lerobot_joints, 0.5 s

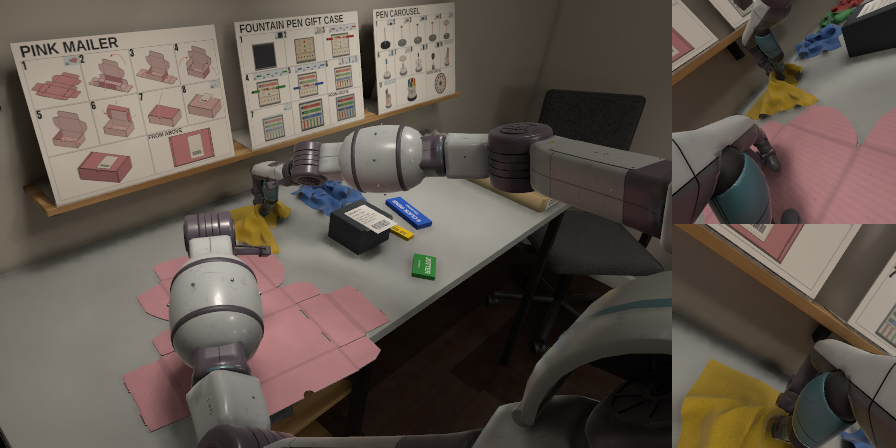R joints 98 30 -94 56 39 -39 63, 1035 -260 53, 23 -4 -97, 96 -14 24, 0, tips 21 43 154, 30 61 154, 5 62 155. L joints 67 11 -38 71 37 -63 -6, 875 -27 3, 3 -2 -100, -79 61 -3, 35, tips 28 -18 133, 25 -92 135, 8 -54 93. Torso joints 477. Base. Camera 109 525 763, 55 -65 -52, -72 -69 10
{"right_j1.pos": 98.3, "right_j2.pos": 29.7, "right_j3.pos": -93.8, "right_j4.pos": 55.8, "right_j5.pos": 39.0, "right_j6.pos": -38.6, "right_j7.pos": 63.3, "right_grip.pos": 0, "right_thumb_x.pos": 20.9, "right_thumb_y.pos": 43.0, "right_thumb_z.pos": 154.0, "right_index_x.pos": 30.1, "right_index_y.pos": 61.0, "right_index_z.pos": 154.4, "right_middle_x.pos": 5.0, "right_middle_y.pos": 62.5, "right_middle_z.pos": 154.5, "left_j1.pos": 67.1, "left_j2.pos": 10.8, "left_j3.pos": -38.4, "left_j4.pos": 70.9, "left_j5.pos": 37.2, "left_j6.pos": -63.1, "left_j7.pos": -6.3, "left_grip.pos": 29, "left_thumb_x.pos": 27.7, "left_thumb_y.pos": -17.8, "left_thumb_z.pos": 132.6, "left_index_x.pos": 24.5, "left_index_y.pos": -92.1, "left_index_z.pos": 135.4, "left_middle_x.pos": 8.5, "left_middle_y.pos": -54.4, "left_middle_z.pos": 93.3, "t1.pos": 477.3, "forward.pos": 0.0, "left.pos": 0.0, "turn_left.pos": 0.0}

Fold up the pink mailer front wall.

{"right_j1.pos": 97.7, "right_j2.pos": 34.0, "right_j3.pos": -93.8, "right_j4.pos": 58.4, "right_j5.pos": 32.5, "right_j6.pos": -34.6, "right_j7.pos": 67.8, "right_grip.pos": 0, "right_thumb_x.pos": 25.0, "right_thumb_y.pos": 76.2, "right_thumb_z.pos": 141.2, "right_index_x.pos": 28.3, "right_index_y.pos": 41.0, "right_index_z.pos": 145.8, "right_middle_x.pos": 6.5, "right_middle_y.pos": 52.4, "right_middle_z.pos": 149.4, "left_j1.pos": 66.1, "left_j2.pos": 10.9, "left_j3.pos": -38.4, "left_j4.pos": 70.5, "left_j5.pos": 37.0, "left_j6.pos": -61.1, "left_j7.pos": -6.8, "left_grip.pos": 33, "left_thumb_x.pos": 29.2, "left_thumb_y.pos": -13.0, "left_thumb_z.pos": 132.3, "left_index_x.pos": 24.6, "left_index_y.pos": -92.1, "left_index_z.pos": 135.5, "left_middle_x.pos": 8.5, "left_middle_y.pos": -54.5, "left_middle_z.pos": 93.8, "t1.pos": 476.3, "forward.pos": -0.1, "left.pos": 0.0, "turn_left.pos": 0.0}
